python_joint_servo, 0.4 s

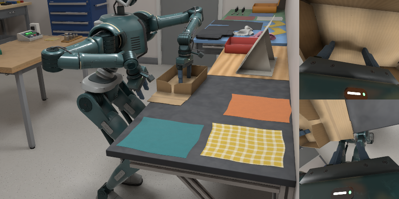R joints 89 105 -97 141 -70 65 -145, 250 -266 824, 5 52 -85, -9 -85 -52, 44. L joints 101 26 -107 119 93 -74 80, 350 58 795, 1 0 -100, -19 -98 0, 85. Torso joints 256. Base. Camera 809 -1572 1358, -35 86 -37, 93 36 -4
right.servo_j([1.559, 1.839, -1.694, 2.461, -1.228, 1.143, -2.532])
right.gripper.move(0.044)
left.servo_j([1.769, 0.455, -1.871, 2.071, 1.623, -1.299, 1.390])
left.gripper.move(0.085)
torso.move(0.256)
base.move(0.000, 0.000, 0.000)

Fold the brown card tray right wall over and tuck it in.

right.servo_j([1.556, 1.833, -1.694, 2.445, -1.213, 1.159, -2.574])
left.servo_j([1.764, 0.458, -1.876, 2.126, 1.607, -1.295, 1.442])
